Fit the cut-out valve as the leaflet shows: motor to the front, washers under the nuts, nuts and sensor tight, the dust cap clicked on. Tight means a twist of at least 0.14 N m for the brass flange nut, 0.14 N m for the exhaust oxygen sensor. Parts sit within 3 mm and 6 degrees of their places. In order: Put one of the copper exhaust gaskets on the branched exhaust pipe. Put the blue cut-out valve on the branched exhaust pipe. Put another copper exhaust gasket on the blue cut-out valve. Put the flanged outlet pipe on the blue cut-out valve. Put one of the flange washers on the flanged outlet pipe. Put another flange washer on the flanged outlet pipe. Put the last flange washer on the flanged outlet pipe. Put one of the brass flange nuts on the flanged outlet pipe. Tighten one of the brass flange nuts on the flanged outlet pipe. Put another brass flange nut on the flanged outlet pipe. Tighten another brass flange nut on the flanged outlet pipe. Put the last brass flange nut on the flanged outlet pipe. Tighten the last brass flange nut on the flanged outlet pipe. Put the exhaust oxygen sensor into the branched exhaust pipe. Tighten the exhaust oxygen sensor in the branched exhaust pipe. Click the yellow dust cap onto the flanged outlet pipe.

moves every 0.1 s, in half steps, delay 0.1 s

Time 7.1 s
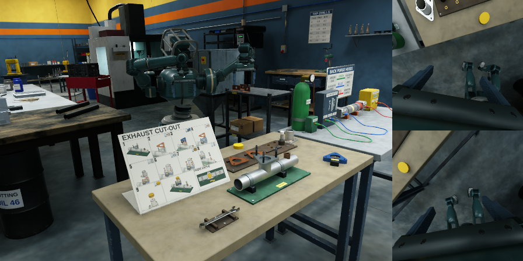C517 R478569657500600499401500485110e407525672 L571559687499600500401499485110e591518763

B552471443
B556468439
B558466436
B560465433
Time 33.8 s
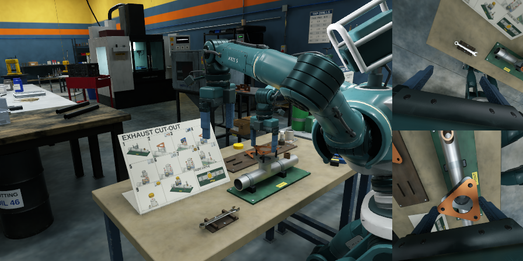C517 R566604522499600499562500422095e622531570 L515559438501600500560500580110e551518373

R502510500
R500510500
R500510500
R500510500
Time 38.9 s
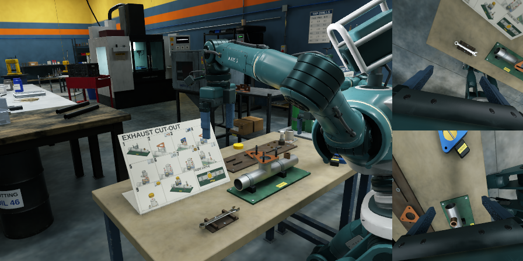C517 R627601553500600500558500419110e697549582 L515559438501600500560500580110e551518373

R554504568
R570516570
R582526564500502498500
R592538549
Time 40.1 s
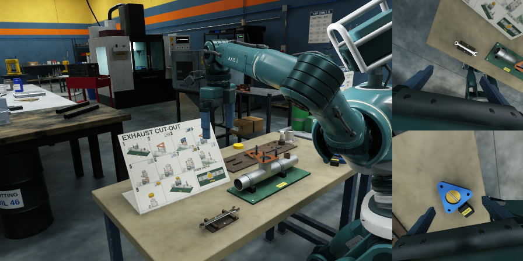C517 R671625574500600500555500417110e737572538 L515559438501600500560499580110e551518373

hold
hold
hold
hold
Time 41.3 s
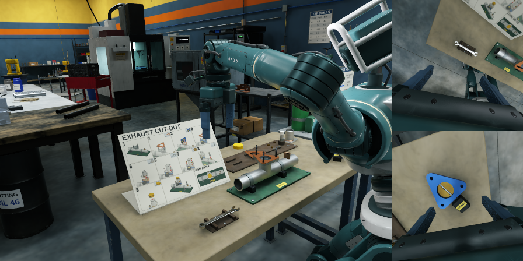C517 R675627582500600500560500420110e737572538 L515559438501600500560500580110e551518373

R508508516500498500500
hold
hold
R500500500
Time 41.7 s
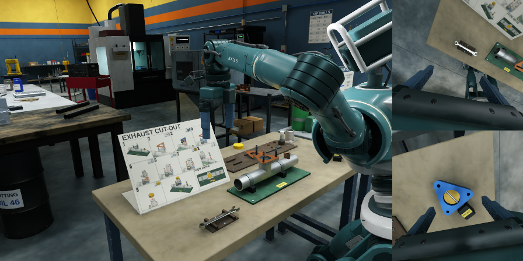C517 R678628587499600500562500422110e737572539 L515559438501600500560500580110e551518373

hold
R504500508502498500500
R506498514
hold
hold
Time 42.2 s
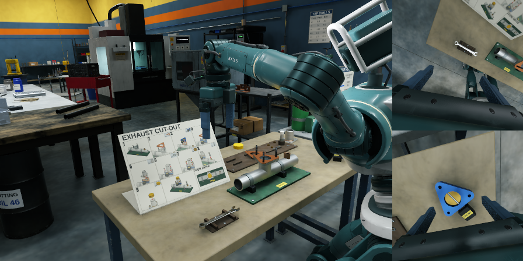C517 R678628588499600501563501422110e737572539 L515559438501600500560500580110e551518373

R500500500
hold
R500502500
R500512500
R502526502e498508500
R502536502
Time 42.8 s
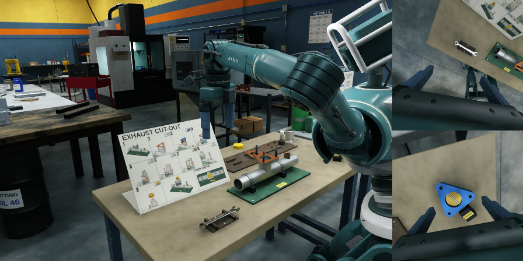C517 R678629588499600501563501422110e737572540 L515559438501600500560500580110e551518373

R500540500498500502500
R500534498
R500526500
R498518500
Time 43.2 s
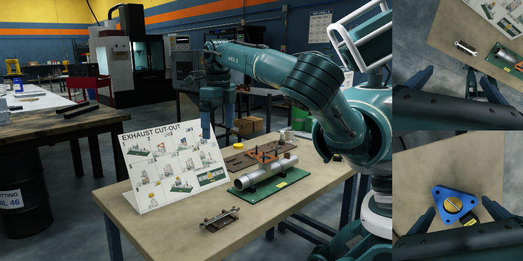C517 R679637588498600500563501422110e737572540 L515559438501600500560500580110e551518373

R500516500
hold
R500502500
hold
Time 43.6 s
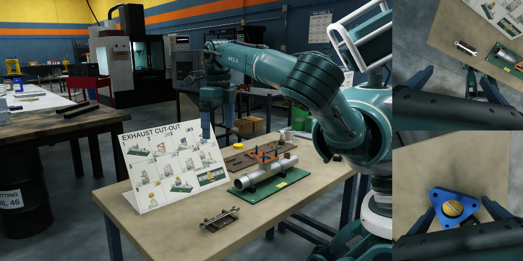C517 R679640589498600500563501422110e736572541 L515559438501600500560500580110e551518373

R500500500500500500482
hold
hold
hold
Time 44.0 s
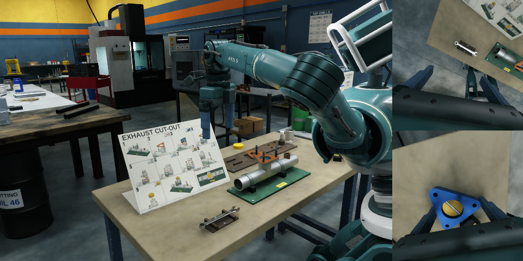C517 R679640589498600500563501422095e736572541 L515559438501600500560500580110e551518373

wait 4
R500490500
R498476500e502502496
R492456498500496500500e500504498
R482440495500490500500e498498506
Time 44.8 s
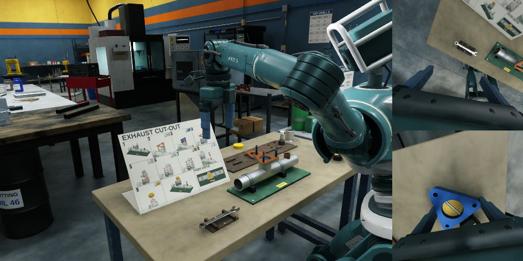C517 R679639589499600500563501422095e737572540 L515559438501600500560500580110e551518373

R462426489500484500500e493492522
R439424482500478500500e485490540
R423430474500478500500e474492557
R417440471500478500500e464490567
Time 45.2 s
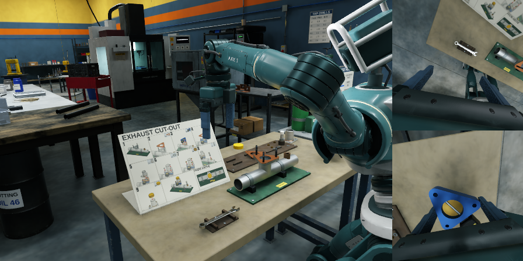C517 R673626587499600500569501428095e735571545 L515559438501600500560500580110e551518373

R413446467500478500500
R409454463500478502500
R409458461498476502500
R409460459498476500500
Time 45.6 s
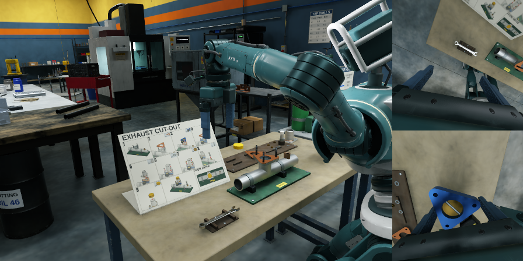C517 R652612579499600500582501442095e726567561 L515559438501600500560500580110e551517373

R409464457500478500500
R409466453500478502500
R408468451498478502500
R408470449498478502500
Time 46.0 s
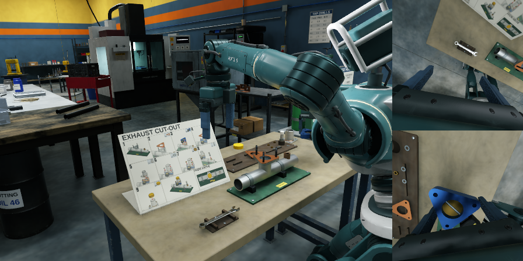C517 R633605569499600500590500457095e708558577 L515559438501600500560500580110e551517373

R410474447500478502500e389448541
R410476443500478502500e387450531
R412476441500478502500e383452520
R414478439498478500500e382458510
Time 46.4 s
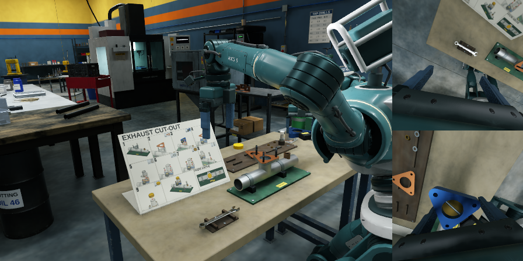C517 R614599558499600500596501473095e684548587 L515559438501600500560500580110e551517373

R414480439498478502500e386464500
R416482435498476502500e388468489
R416484433500476502500e385472480
R418486430500478502500e389478471
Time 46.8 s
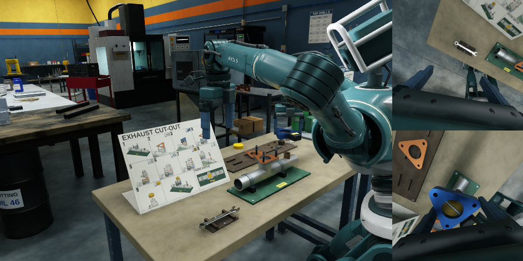C517 R596595544500600499599500489095e658539587 L515559438501600500560500580110e551518373

R420492428498478502500e395484465
R424496428498478502500e401488459
R434504436500480500500
R446510448500484502500
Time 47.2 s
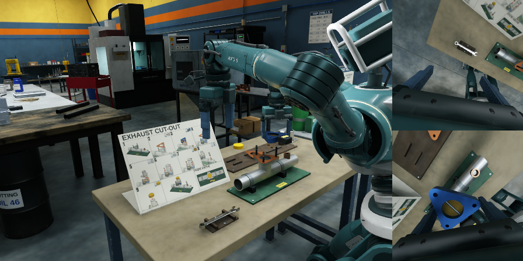C517 R579594528500600499600500506095e635535580 L515559438501600500560500580110e551517373

R467518469498490502500
R486520486498494502500
R496512498
R500502500500500500500
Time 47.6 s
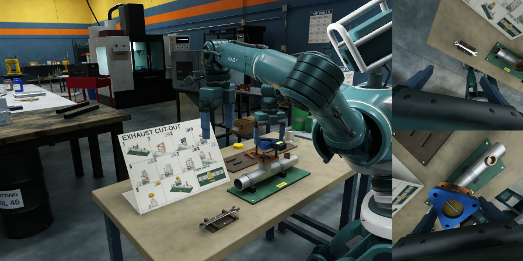C517 R571597521500600499599501514095e625537575 L515560438501600500560500580110e551518373

R500498502
hold
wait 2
R500500500
R498504500
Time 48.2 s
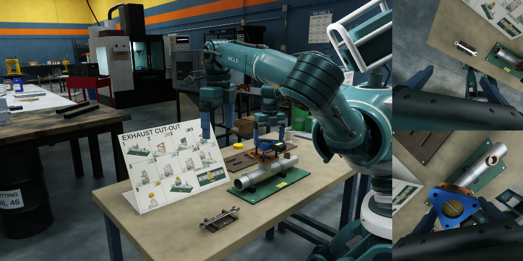C517 R571598521500600499599501515095e624537575 L515559438501600500560500580110e551518373

R498508500
R498508500
R500508500
R500510500
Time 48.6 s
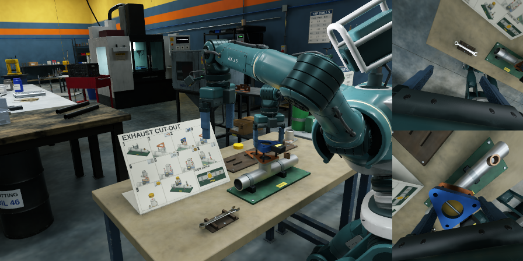C517 R571600521499600499599501515095e624538575 L515559438501600500560500580110e551518373

R502510500
R500508500500500498500
R500508500
R500508500
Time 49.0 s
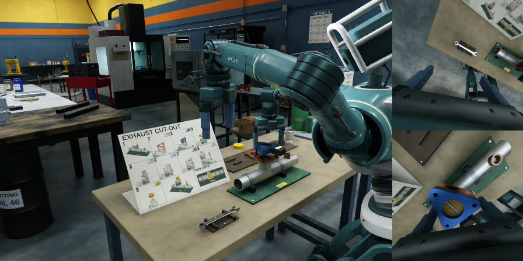C517 R571602521500600499599500515095e624540575 L515559438501600500560500580110e551518373

R500508500
R500508500
R500510500
R500510498
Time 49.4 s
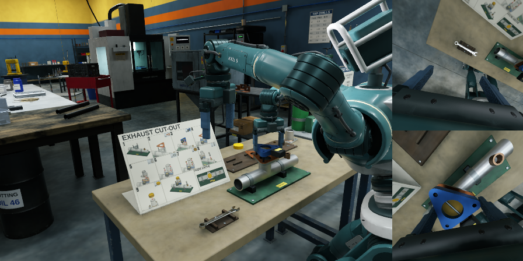C517 R571604521500600499599500515095e623541575 L515559438501600500560500580110e551518373

R500510498
R500508500
R500508500
R500508500
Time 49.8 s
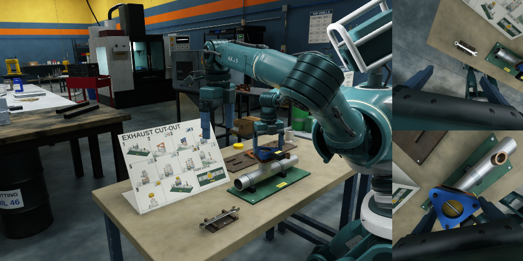C517 R571607521500600499599500515095e623542575 L515559438501600500560500580110e551518373

R502508500
R502508500
R500508500
R500508500
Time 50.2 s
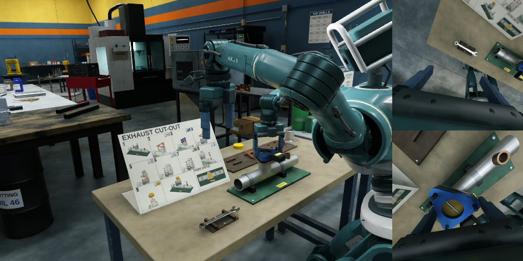C517 R571609521500600499599500515095e623543575 L515559438501600500560500580110e551518373

R500506500
hold
R500500500
hold
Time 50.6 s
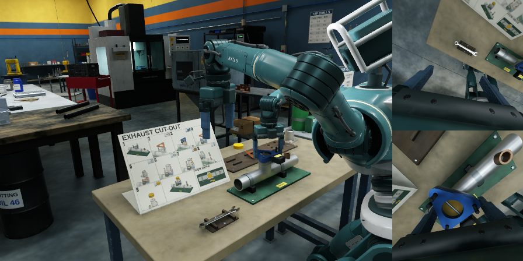C517 R571611521500600499599500515095e622544575 L515559438501600500560500580110e551518373

hold
R500502500500500500510
R500502500500500500509
hold
hold
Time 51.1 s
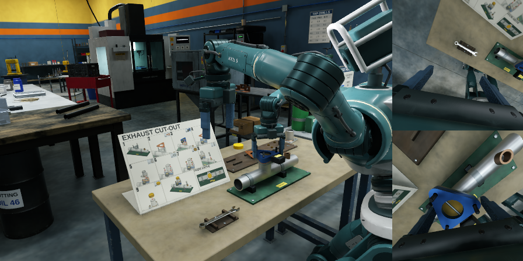C517 R571611521500600499599500515104e622544575 L515559438501600500560500580110e551518373

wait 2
R500482500
R500462500e506474498
R500442508500504500500
R499434520500510500506
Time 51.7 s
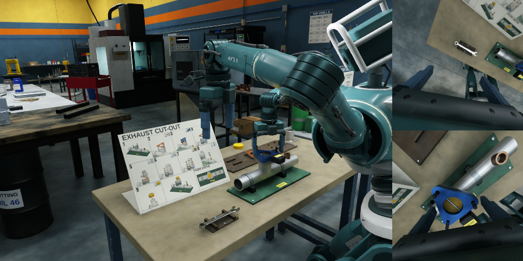C517 R571606521500600499599500515104e623542575 L515559438501600500560500580110e551517373

R498450552500518500500
R499474584500526498500
R499494604500532498500
R499506610500534500500
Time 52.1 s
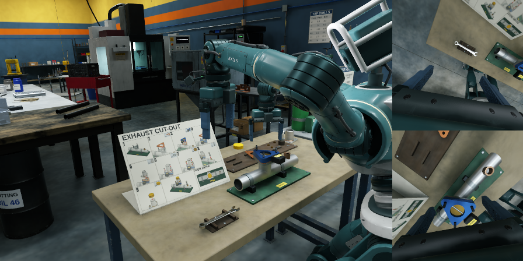C517 R571597534500600499600500499110e630538578 L515559438501600500560500580110e551517373

R499516610500536500500
R499522610502536500500e541512519
R499528610502534500500
R499532608502534500500
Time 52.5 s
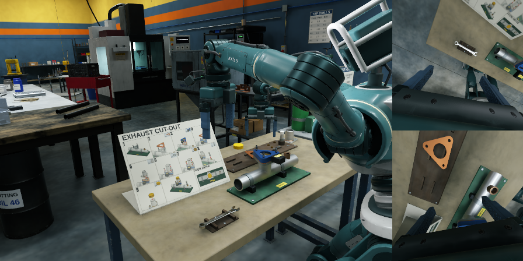C517 R570600558500600499596500473110e640541584 L515559438501600500560500580110e551517373

R499538606500536498500
R499544602500536500500
R499554598502534500500
R501562592502534500500
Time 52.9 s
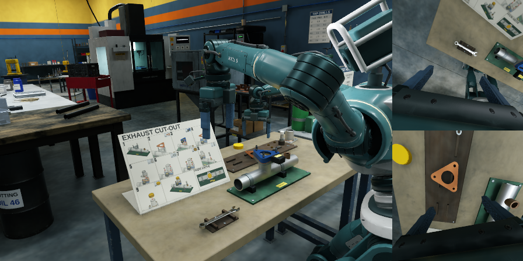C517 R570609580500600498586499449110e645546586 L515559438501600500560500580110e551517373

R500570574502532500500
R500574556502530500500
R499562530502520500500
R498542510500510500500
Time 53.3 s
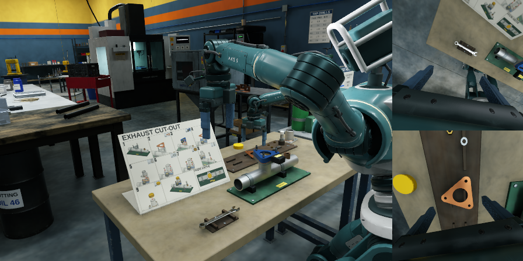C517 R570624595500600499572499430110e644554587 L515559438501600500560500580110e551517373

R498520500500504502500
hold
hold
R500500500
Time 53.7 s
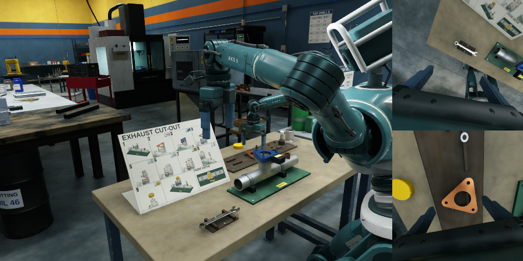C517 R570628596500600499570499428110e643557586 L515559438501600500560500580110e551517373

R500502500
R500514498
R500528496502500500500e496504498
R500532496
R500528496
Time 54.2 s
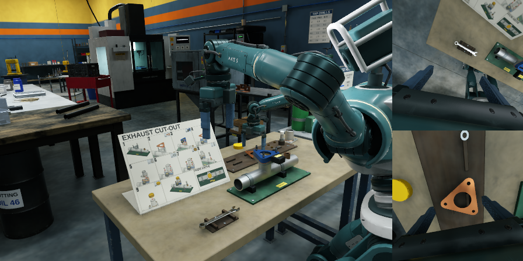C517 R570631595500600499570500428110e643557586 L515559438501600500560500580110e551517373

R500524498
R502520498
R500512500
hold
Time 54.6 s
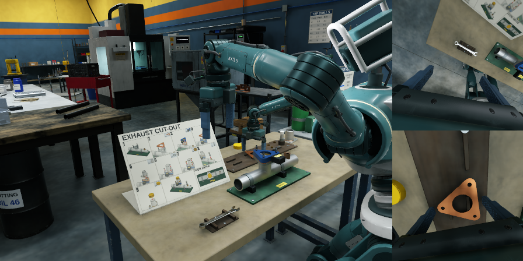C517 R570636595500600500570500428110e642559586 L515559438501600500560500580110e551517373

hold
R500498500500500500482
hold
hold
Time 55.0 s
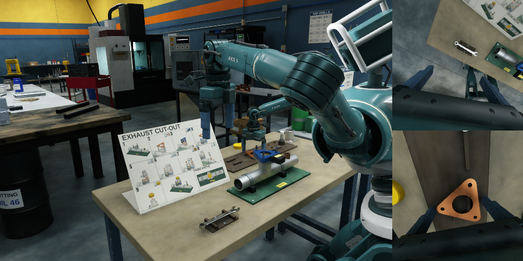C517 R570636595500600500570500428106e642560586 L515559438501600500560500580110e551517373

hold
hold
hold
R500490500
R500478500500498500500
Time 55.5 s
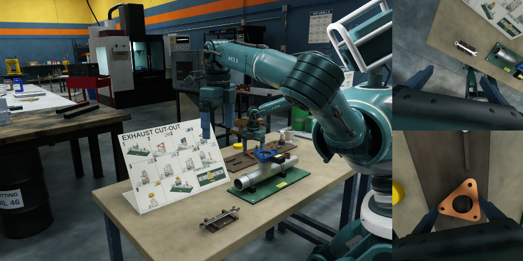C517 R570636595500600500570500428095e642560586 L515559438501600500560500580110e551517373

R500458496500486500500
R500442488500470500500
R499428468500454500500
R498420448500442500500
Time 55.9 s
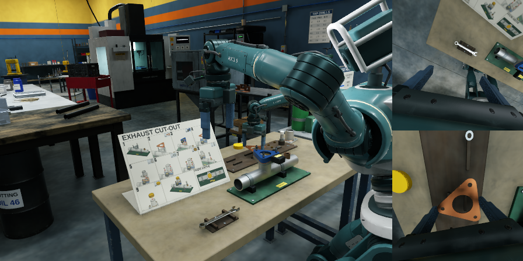C517 R570626593500600500580500440095e643556587 L515559438501600500560500580110e551517373

R496424432500438500500
R496432422500438498500
R497442414500436498500e490468492
R497448410498436500500e486468490
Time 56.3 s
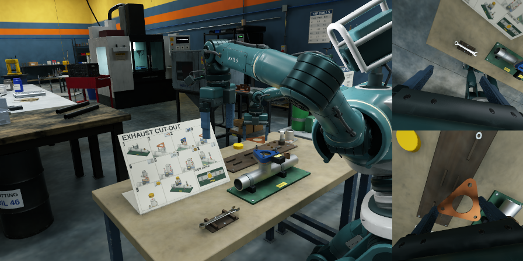C517 R569611578500600501598500482095e644549586 L515559438501600500560500580110e551517373

R497456406498438500500
R495460404500438498500
R495464402500436498500
R495468400498436500500
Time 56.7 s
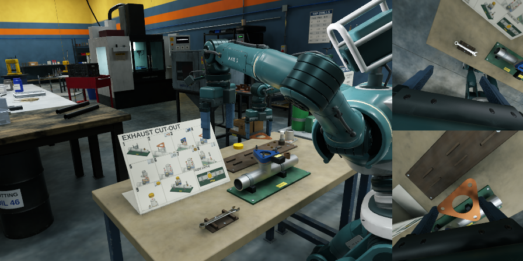C517 R569601558500600501596500529095e640543584 L515559438501600500560500580110e551518373

R497474398498438500500
R497478398500438500500
R495484398500436500500e449484470
R495490400500438500500e449488468
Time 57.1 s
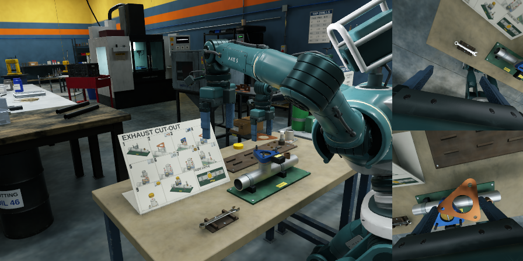C517 R568596536500600501572500570095e631540579 L515559438501600500560500580110e551518373

R497502410498446500500e451496467
R498514428498454500500
R499522456498470500500
R499524482500486500500
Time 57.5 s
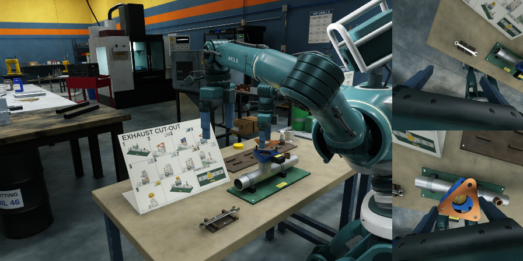C517 R567597518500600500540500592095e621539573 L515559438501600500560500580110e551517373

R500516498500494500500
hold
R500500500
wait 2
R500504500500502502500
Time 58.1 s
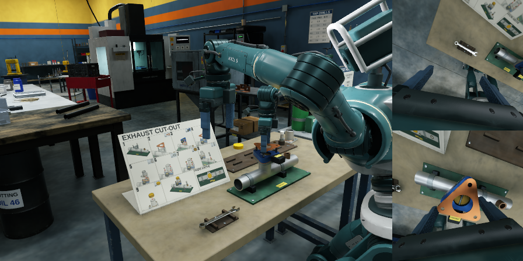C517 R567600517500600500536500593095e619541572 L515559438501600500560500580110e551517373

R498508502
R498510502
R498510502
R500510500
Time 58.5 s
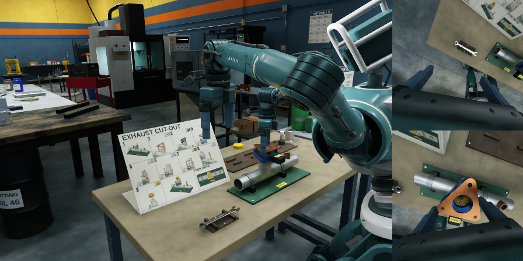C517 R567602517499600500537500593095e619541572 L515559438501600500560500580110e551518373

R500510500
R500512500
R500512500
R502510498
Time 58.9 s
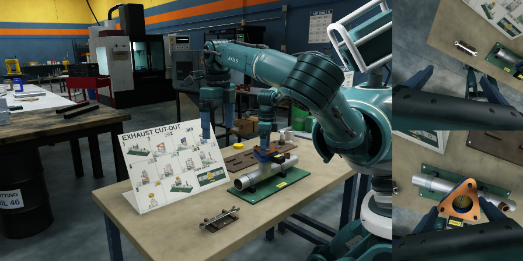C517 R567604517499600500537500593095e619543572 L515559438501600500560500580110e551518373

R500510498
R500510500
R500510500
hold
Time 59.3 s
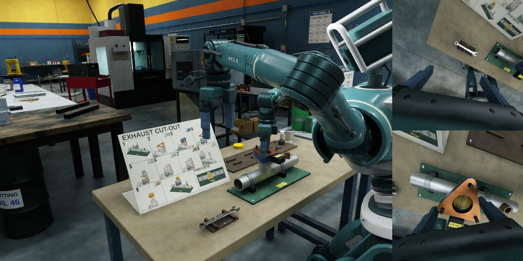C517 R567607517499600500537500593095e619544572 L515559438501600500560500580110e551518373

R500502500
hold
hold
R500500500500500500509
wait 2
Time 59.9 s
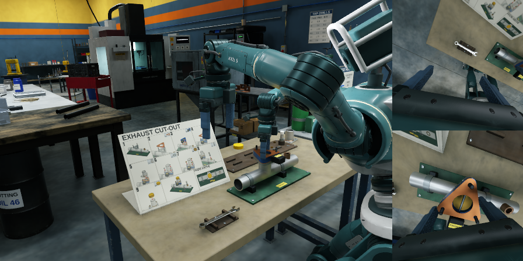C517 R567607517499600500537500593095e618544572 L515559438501600500560500580110e551518373

hold
hold
hold
R500484500
R502466504500502500500
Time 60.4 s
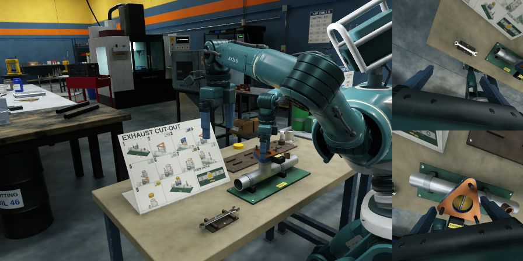C517 R567607517499600500537500593104e618544572 L515559438501600500560500580110e551518373

R508448516500512500500
R517442533500522500468
R530454561500534500500
R543470585500544498500e579484542
